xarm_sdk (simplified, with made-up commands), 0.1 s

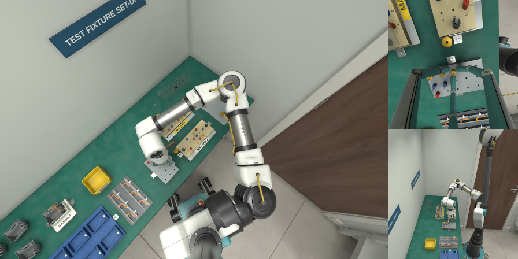R 371 41 32, 0 0 -100, -95 32 0, 19, tips 0 -16 199, 14 8 199, -14 8 200. Base. Camera 153 -27 938, 33 -15 -93, -42 -91 0
arm.set_servo_cartesian([371.2, 41.3, 32.3, -180.0, 0.0, -108.6])
arm.set_gripper_position(93)
arm.move_thumb(0.0, -16.3, 199.3)
arm.move_index(13.6, 8.0, 199.2)
arm.move_middle(-13.7, 8.1, 199.7)
base.move(0.0, 0.0, 0.0)

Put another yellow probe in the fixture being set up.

arm.set_servo_cartesian([371.1, 41.3, 32.3, -180.0, 0.0, -108.6])
arm.set_gripper_position(78)
arm.move_thumb(0.0, -14.3, 199.3)
arm.move_index(11.6, 7.0, 199.2)
arm.move_middle(-10.7, 6.1, 199.7)
base.move(-0.1, 0.0, 0.0)
